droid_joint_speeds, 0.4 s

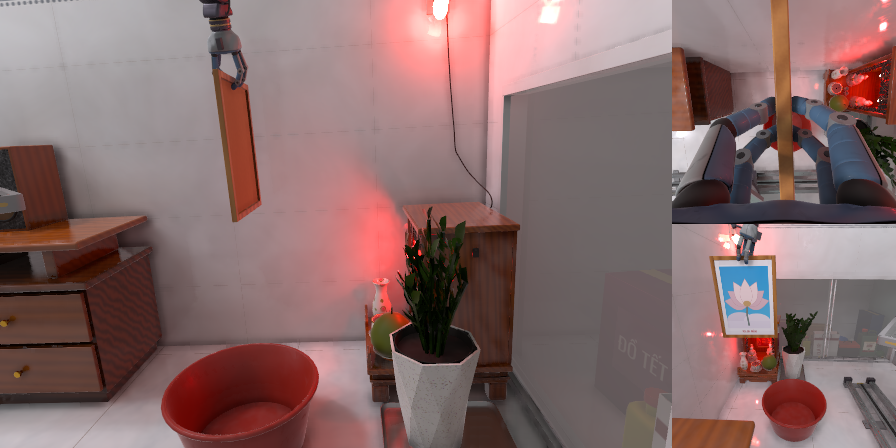R joints -14 38 66 10 59 60, 1019 217 1032, 26 22 -94, 64 -77 0, 9, tips 19 -12 145, 18 13 146, -18 6 145, -18 -6 146. Torso joints 326. Base. Camera 303 -871 862, 70 67 -22, 68 -73 -6

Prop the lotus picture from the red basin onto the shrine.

[-0.03, 0.09, -0.20, -0.04, 0.11, 0.06, 1.00, 0.000, 0.000, 0.000, 0.000, -0.002, 0.000, 0.000, 0.000, 0.003, 0.000, 0.000, 0.000, 0.000, 0.000, 0.000, 0.000]
